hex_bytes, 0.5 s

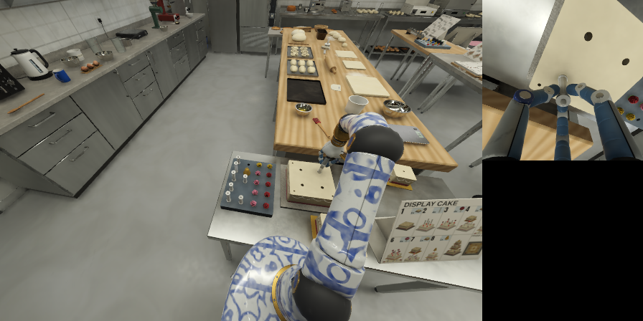R 415 642 523, -1 100 0, -98 -1 18, 14, tips 0 -14 147, 13 8 147, -13 8 147. Base. Camera 800, 0 76 65, 100 0 0

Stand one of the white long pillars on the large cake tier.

80180F6FC800800800BD380074C80D89285680D77A86080D800800800
